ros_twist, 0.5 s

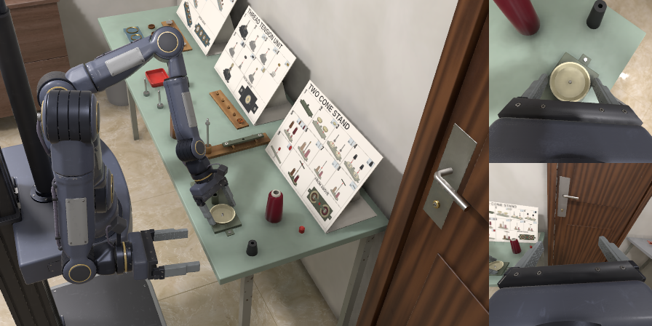R 227 -447 361, 98 -13 -11, -10 -97 24, 110. L 445 -90 32, 27 -46 -85, -86 -50 0, 90. Base. Camera 15 -1174 1302, 31 67 -67, 92 -39 4

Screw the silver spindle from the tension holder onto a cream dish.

right_twist: {linear: {x: 0.000, y: 0.000, z: 0.000}, angular: {x: 0.00, y: 0.00, z: 0.00}}
right_gripper: {position: 0.110}
left_twist: {linear: {x: -0.027, y: 0.104, z: 0.105}, angular: {x: 0.00, y: 0.16, z: 0.46}}
left_gripper: {position: 0.044}
cmd_vel: {linear: {x: 0.000, y: 0.000}, angular: {z: 0.000}}
